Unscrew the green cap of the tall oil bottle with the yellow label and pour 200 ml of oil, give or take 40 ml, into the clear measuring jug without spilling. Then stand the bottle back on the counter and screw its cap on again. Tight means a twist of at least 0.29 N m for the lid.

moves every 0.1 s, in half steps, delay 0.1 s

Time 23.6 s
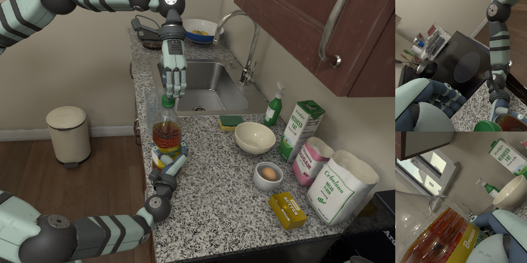C539 R495640405456477587589497545074t513495604i518585606m503579606r489578603e448622314 L493592406499600500472500596054t512494605i518427605m504427605r490427602e416556443

hold
R495506503t500510501i500495501m501494500r500497500
Rt501500500i500499500m500499500r500499500
Rt500499500i500501500m500501500r500501500
hold
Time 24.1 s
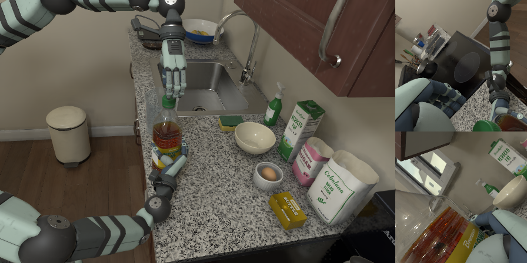C539 R496640405456477587589497545076t514494604i518585605m503580606r489580603e448623315 L493592406500600500472500596054t512494605i518427605m504427605r490427602e416556443

Rt499500500i500501500m500501500r500501500
Rt499500500
Rt498496499i499504498m500505500r500503500
Rt498492498i499508495m500511498r500511498
Rt498489495i499513492m500513496r500514496
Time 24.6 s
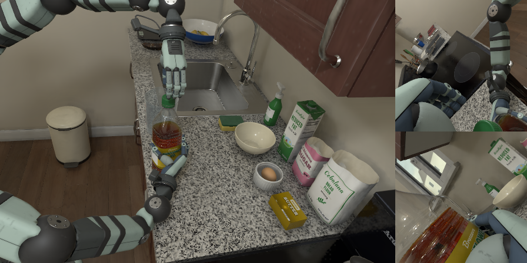C539 R495640405456476587589498545080t514490603i518590604m503584606r489582603e448623315 L493592406500600500472500596054t512494605i518427605m504427605r490427602e416557443

Rt498488493i499516487m500513494r500514494
R495498503t498490493i500514486r500509495
Ri500508491
Rt499497497i501500500
Rt497501499i500495506m501500500
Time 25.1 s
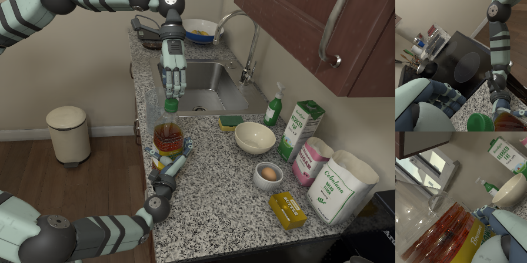C539 R495641405456477587589498545080t512475595i517607591m503599600r489598597e448623315 L492592406500600500472500596054t512494605i518427605m504427605r490427602e416557443

Ri500493507
Rt500502501i500494505
Rt498502501i500496503
Rt501501501
Rt498500500
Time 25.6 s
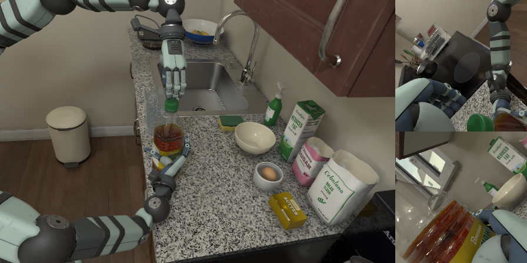C539 R495641405456477587589499545080t511475594i518599598m504599600r489599597e448622314 L492592406500600500472500596054t512494605i518427605m504427605r490427602e416557443

Rt502499499
Rt499499499
Rt503499499
Rt500501500
Rt502499500
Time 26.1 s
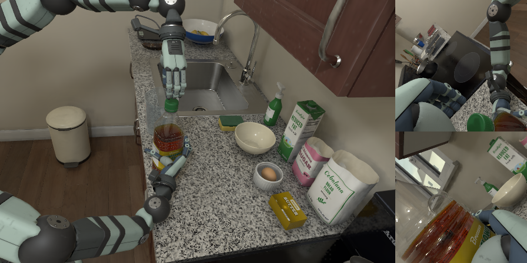C539 R495641405456477587589499545080t513472592i518598599m504599600r489599597e448623315 L493592406500600500472500596054t512494605i518427605m504427605r490427602e416557443

Rt502499500
hold
Rt500500499
Rt501499500
hold
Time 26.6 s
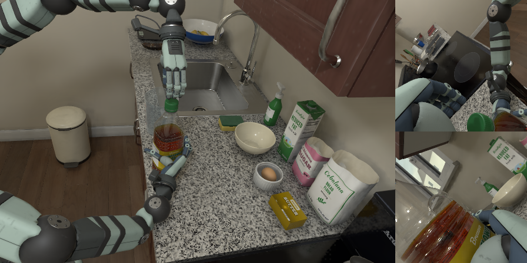C539 R495641405456477587589498545080t514471591i518598599m504599600r489599597e448623315 L493592406500600500472500596054t512494605i518427605m504427605r490427602e416557443

Rt500501501
Rt503500500
Rt501500500
hold
hold
Rt501500500
hold
hold
Rt500500499
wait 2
Rt500501501
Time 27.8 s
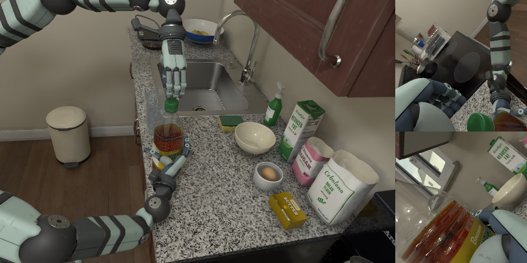C539 R495641405456477587589498545080t516470591i518598599m504599600r489599597e448623315 L493592406500600500472500596054t512494605i518427605m504427605r490427602e416557443

hold
Rt499500501
hold
Rt500499500
hold
Rt500501501
Rt497507505
Rt496508506
Rt499509505
Rt499507503
hold
R496498501498500499500t499504500
R496500501497500497500t499502500
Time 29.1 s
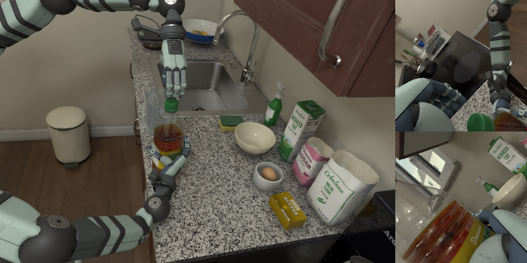C539 R495641405456477587589498545080t514480598i518598599m504599600r489599597e448623315 L493592406500600500472500596054t512494605i518427605m504427605r490427602e416557443

R494500500491500495500
R491502501483500493500t500499500
R490502499480500491500t501498500
R488502498478500491500t500498500
R490502499482500492500t499499500
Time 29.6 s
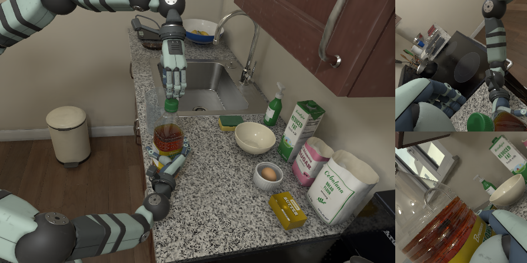C539 R494642405455488589589499545080t514482598i518598599m504599600r489599597e449616312 L493592406499600500472500596054t512494605i518427605m504427605r490427602e416557443

R494502500487500494500t499499500
R494500500493500496500
Ri500498501
R494498500498500499500
hold
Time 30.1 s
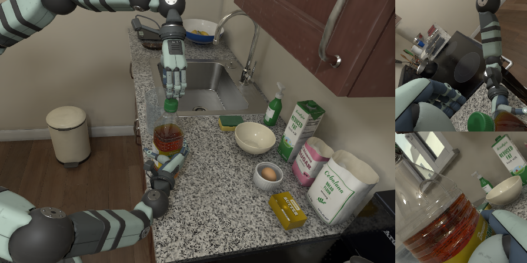C539 R493643405455500589589500545080t513480598i518600598m504599600r489599597e450610310 L493592406499600500472500596054t512494605i518427605m504427605r490427602e416556443

hold
Ri499497501
R497500501t500503501i499499500m500496502r501498502 L496500501t500499500r500501500
R499498502t500505502m500495503r501497503 L496504499t500494500i500503500m500502500
R499498502i500501500m500495503r500496503 L497510497t500499500i500501500m500501500
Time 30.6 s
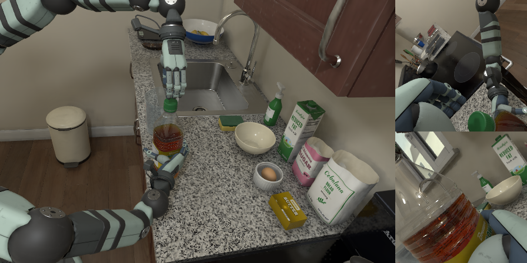C539 R493643405455500589589500545080t513481598i518598599m504598601r489598597e450610310 L493592406500600500472500596054t512494605i518427605m504427605r490427602e416556443

R500498500i500501500m500495503r500495503 L499516496t500495500i500503500m500502500
R500498500t500501501m500495503r500494503 L500520494t500502500i500499500m500501500
Rm500495502r500494502 L500522494t500502500m499500500
Rt500501501m500495501r500494501 L497522497i500499500m500499500
Rt500502502m500495500r500499500 L496520499
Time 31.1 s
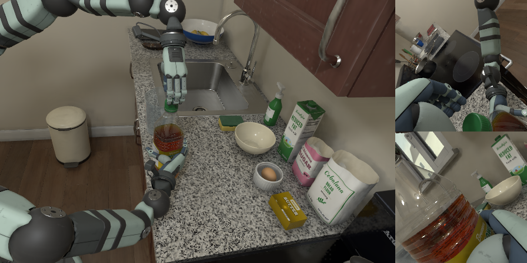C539 R494643405455500589589500545080t513485601i518600598m504590605r490591602e450610310 L494596404500600500472500596050t512491605i518429606m503429605r490428602e417558443

Rt500504502m500495500r500502500 L496516501
Rt500505502m499500500 L496516501
Rt500506502m500501500 L496512501
Rt500507502i500495502m500497500r500499500 L496508501
Rt500518504i500488505m500491501r500496501
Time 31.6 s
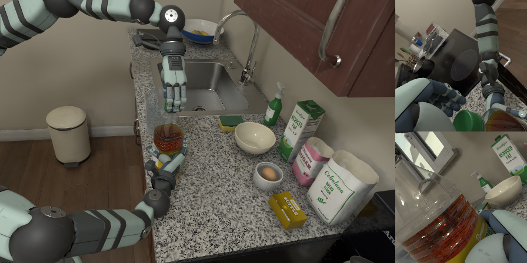C539 R494643405455500589589500545080t513490603i518600598m503588605r489592602e450610310 L494601404499600500472500596051t512492605i518428605m503428605r490428602e418559444

Rt500529503i499482506m500487501r500494502
Rt500530502i499484505m500486501r500494502 L496500501
Rm500485500r500492502
hold
Ri500489503
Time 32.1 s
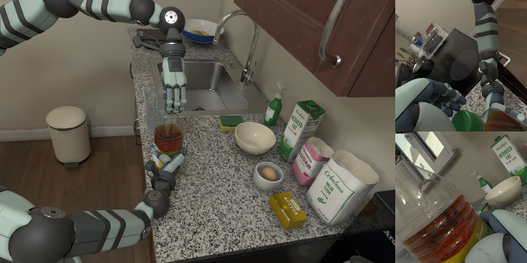C539 R494643404455500589589500545074t513501606i517591602m503585606r489588603e450610310 L494602404500600500472500596051t512492605i518428606m503428605r490428602e418559444

Rm500486500
L497498503t500497500i500503500m500504500r500503500
L499498504t500496500i500504500m500505500r500505500
L501498504i500504500m500505500r500505500
Lt500496500i500505500m500505500r500505500
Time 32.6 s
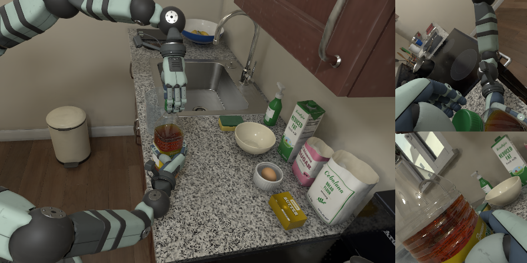C539 R494643405455500589589499545073t513501606i517590602m503584606r489586603e450610310 L494602404500600500472500596047t512491605i518430606m504431605r490430602e418559444

Lt500496500i500505500m500505500r500505500
Lt500496500i500505500m500505500r500505500
Lt500496500i500506500m500505500r500505500
Lt500496500i500506500m500505500r500505500
Lt500496500i500506500m500500499r500505500
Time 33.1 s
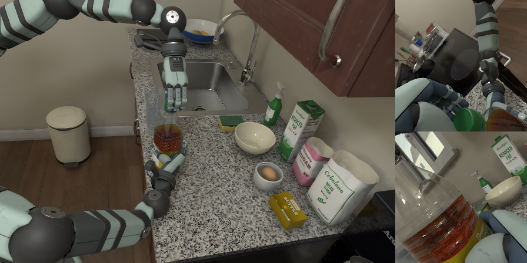C539 R494643405455500589589499545073t513501606i517589602m503584606r489586603e450610310 L494602404500600500472500596035t512485605i518437606m504437606r490437602e418560444

Lt500495500i500506500m500499500r500505500
Rt499522500i500491502m501485500r500494501 L495500503500496500500t500493499i500504499m500503499r500505500
R497498501500504500500 L496500501500492500500t502482495i500510497m500507498
R496498501500508500500 L496500501501488498500t502477493i499514496m500509498
R496498501499510502500 L496498501501484498500i499513496
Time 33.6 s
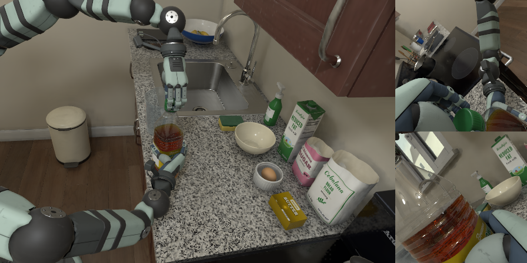C539 R494643405456500590590499544072t513501606i517588602m503584606r489585603e450610310 L494602404499600500470500595029t512482605i518441606m503438605r490444602e418559444

R496498501499512502500 L497498501500480500500t503476492i499514496m500509498r500504499e498500506
R494500498500514500500 L497498501500476500500t505473490i499515495m500510497r500505498
R494500498500514500500i500494502r500494501 L497498501500474500500t507470489i499516495m500511497r500506498
R494500498500516500500 L497498501501474498500t509470489
R494500498500516500500 L499498502501474498500t512470489
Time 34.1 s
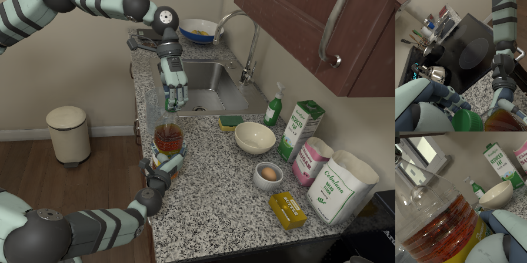C539 R494643405465500594594500535072t513501606i517588602m504584606r489585603e450609308 L494602404500600500453500588027t507481604i519444605m504438605r489444602e415556447

R494498498500518500500 L499498502500472500500t514469488i498513495
R494500498500520500500 L500498500500470500500t515466487i498514495m500514496
R495500496501520498500 L499498502500470500500i498513496m500515496
R495500496499524497500 L499498502500460500500
R495500496500532500500 L501498503500446500500t516466486e495494496
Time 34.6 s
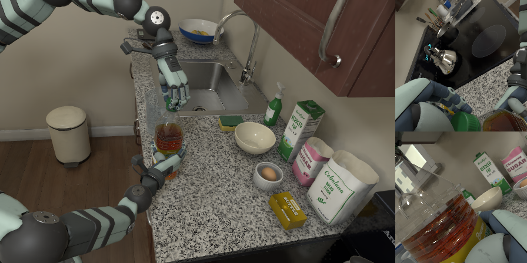C539 R494643405478500598598500522073t514501606i517589602m503583606r489584603e449608306 L494602403500600500435500576024t506481604i518448604m505439605r489442603e413553449

R493500496501540498500t496522500r501495501 L501498503501434498500t508470487m499515495r502511497
R496500492501546498500 L503498503503424499500t498485493i500511496m500509497r501504499
R499502491502550501500 L504498501502420501500t496490496i500513495r500503499
R501502492502548501500 L504498501500420500500t497489495i500515494m500505499r500502500
R502504492502532501500 L502498501500448500500t498488494i499516494m500504500
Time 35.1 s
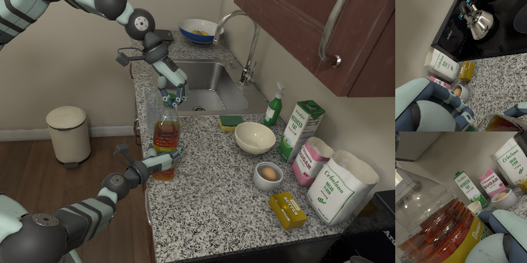C539 R493642406512500599599500488073t512499605i518587603m503582606r490584603e449611307 L495602403500600500403500526000t518458598i517453604m504454602r490448601e411550443

Ri499497501m501488500 L499500504t499487493i499516493m500504499
Lt499486493i498517493m500504500
R499500502500500500500 L499500504500500500500i500518492m500504499
Lt499487492i498517493r500504499
Lt499486491m500504499r500504499
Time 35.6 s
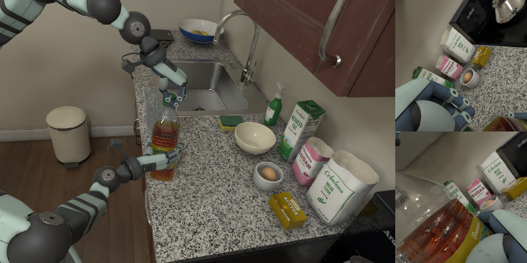C539 R493642406524500597597500476073t511498605i518587603m503582607r490584603e449613309 L496601403500600500400500504000t517457599i521454605m504458602r490447602e411549438

Rt502524501m502488499 Li497517492
Li497517492
L495498503t500487491i497516493r500503499
R500500500 L496494501t500494495i500511496m500497501r499500500
L496486501t498515502i500493501m499483503r499492501
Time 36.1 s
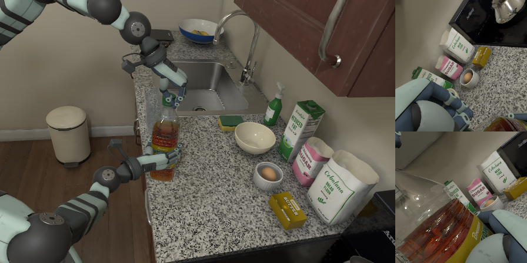C539 R493642406523501597597500477073t511498605i518587603m503582607r490584603e449613309 L496601403500600500400500504000t515457599i518453605m504461602r490449602e411549438

L497470501500504500500t498535505i499474503m499473503r500486501
Rt503524501i498497501r499496501 L496456501500508500500t499537506i500473503m500471503r500483500
R497498503502496501500 L495462503500522500500t499528503i499480501m500481501r500486499
R499498504502492501500 L494480504498540499500t500515501i499489499
R501498504502484501500i499495501r499494501 L494494511498550499500t500506501i499496499
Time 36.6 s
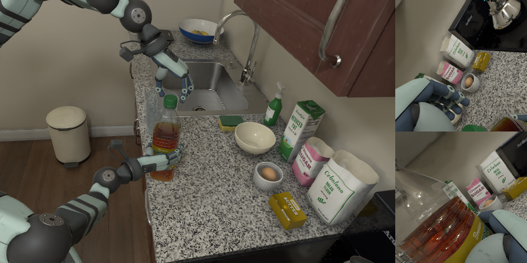C539 R493642406523501597597500477074t512499605i517588602m503583607r489584603e449613309 L495594402500600500401500512044t512489603i520431608m503432605r489432603e409547437

R501498504504474501500 L492498510500552500500i499498499
R501498503504468501500 L493496508500550500500
R500498500504466501500 L492496506498552499500t500499500i499500499
R501496498503466503500 L492496506498552499500
R502496501503466503500 L491496508500552500500i500501500
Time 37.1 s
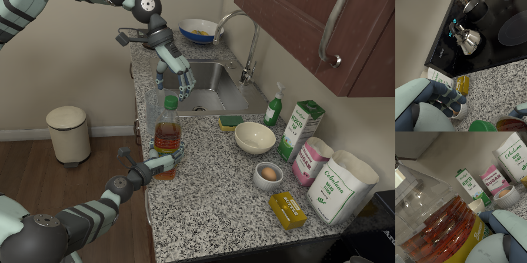C539 R494642406500498600600501500073t512500605i517588602m503583606r489584603e449610306 L495593404500600500417500556054t512495604i518427606m503429605r489428602e410549445

R501496503503466503500 L493496508500550500500t501499501i500501500
R501496503503464503500 L491496508500550500500
R501498503504466501500 L491496508498550499500
R499500502504468501500 L492496506498548499500
R497502501501474503500 L494498506500538500500
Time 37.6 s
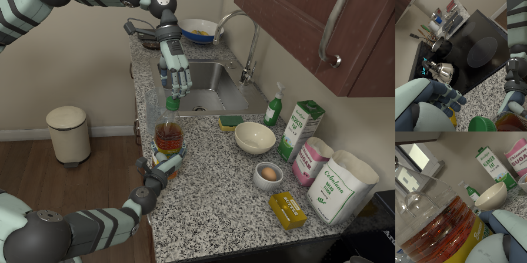C539 R494642406468494595595503532073t512500605i516588602m503583606r489584603e450610308 L494592405500600500453500588052t513494605i518428606m503429605r489428602e414553445

R497504501499482502500t502522501i500496501m501486500 L494498504500524500500
L493498502500514500500
hold
hold
hold
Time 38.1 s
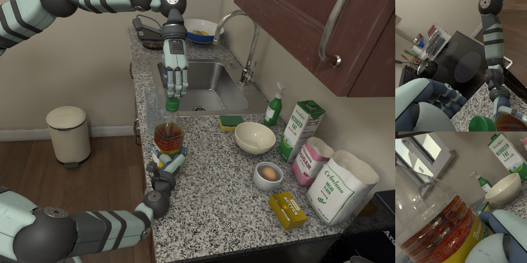C539 R494643405456494589590502545073t513500605i517588602m503583607r489584603e450612312 L493592406500600500473500596052t513493605i518428606m503429605r489428602e417558441

hold
hold
L497502503
hold
hold
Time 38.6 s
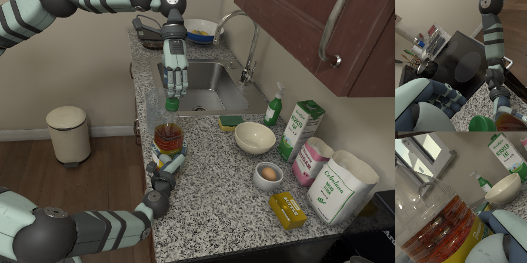C539 R494643405456494589590502544073t513500605i517588602m503583607r489584603e450612312 L494592406500600500472500596052t513493605i518428606m503429605r489428602e417558441

hold
L497506501
R494504504501498503500t500521501i500497501m501485500r499493501 L502514501
L504526501
R494506504 L504532501
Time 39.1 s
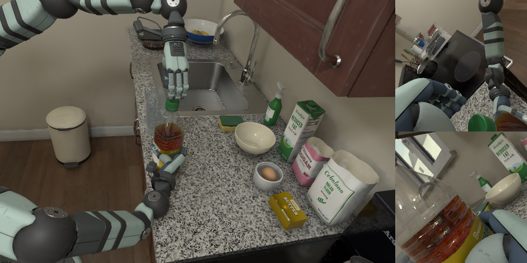C539 R494643405455493589589502545073t513500605i517588602m503583607r489584603e450613312 L494593406500600500472500596052t513493605i518428606m503429605r489428602e418559441

Rr499495501 L501532503
R494506504 L499530502
L497522503
L497512503
L495504503
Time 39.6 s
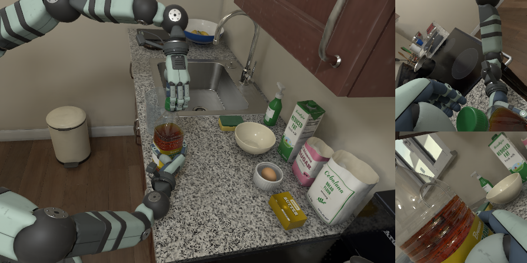C539 R494643405455493589589501545073t513499605i518588602m504583607r489584603e450613312 L496601406500600500472500596052t513493605i518428606m503429605r489428602e419561443

hold
hold
R496506505 L497500503
hold
Lt500499500m500502500r500502500
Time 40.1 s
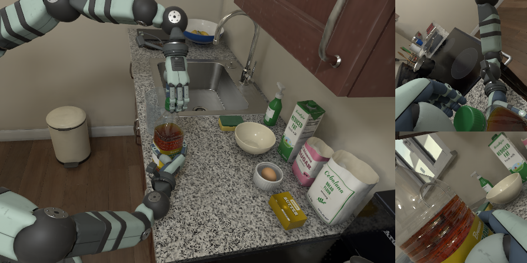C539 R494643405455493589589501545073t513499605i518588602m504583607r489584603e450613312 L495602405500600500472500596052t513493605i518428606m503429605r489428602e419561443

L497500501t500496500i500503500m500505500r500505500
hold
Ri499498501r499494501 Lt500496500i500503500m500505500r500505500
L496498501t500496500i500504500m500505500r500505500
Lt500496500i500504500m500505500r500505500
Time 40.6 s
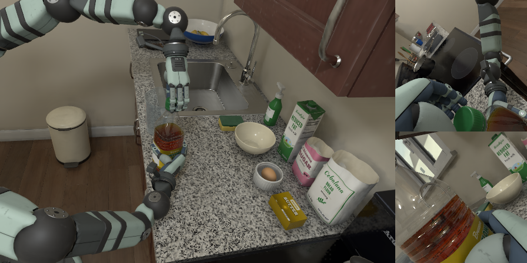C539 R494643405455493589589502545073t513499605i518588602m504583607r489584603e450613312 L496602405500600500472500596045t513490605i518431606m503434606r489433602e419561443

Lt500496500i500505500m500505500r500505500
L497500503t500496500i500506500m500506500r500505500
Lt500496500i500506500m500506500r500505500
Lt500495500i500507500m500501500r500505500
L497500503500498500500t500500499i500507499r500505500
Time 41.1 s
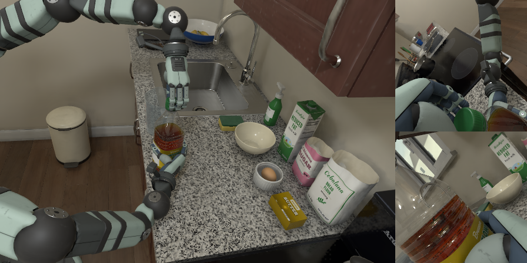C539 R494643405455493589589501545074t513499605i518589602m504583607r489584603e450613312 L496602405500600500472500596033t513485605i518439606m503440606r489440602e419561443

L497500503500492500500t500498499i500503499m500502499r500505500
L497500503500484500500t500486497i500508498m500507498r500505500
L495500503500476500500t502475494i499512496m500509497
L495500503500470500500t503474493i499513496
L497498503500466500500m501509497
